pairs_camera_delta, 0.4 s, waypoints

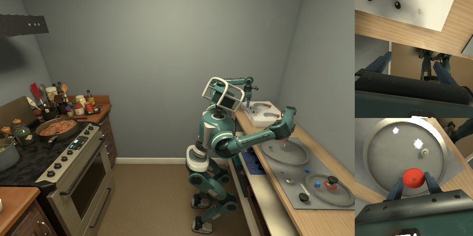R 734 140 1271, 2 88 48, -79 -28 55, 55. L 613 -131 1626, 2 88 47, -4 47 -88, 110. Base. Camera 857, -2 -88 -47

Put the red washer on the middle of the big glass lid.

R: position x=+21 y=+19 z=-4 grip=-7 | L: position x=+0 y=+0 z=+0 | base forward=+0 left=+0 turn_left=+0.0
